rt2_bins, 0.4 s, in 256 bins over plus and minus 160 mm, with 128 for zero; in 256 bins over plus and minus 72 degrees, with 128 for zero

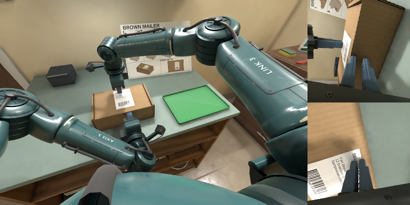R 584 -17 95, 25 1 -97, 97 0 25, 4. L 436 -35 66, 97 0 -25, -25 -1 -97, 12. Base. Head -18 45. Camera 106 -25 465, 67 -22 -71, -31 -95 0

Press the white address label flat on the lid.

0 111 128 127 128 134 128 239 128 128 128 128 128 128 226 128 128 128 128 128
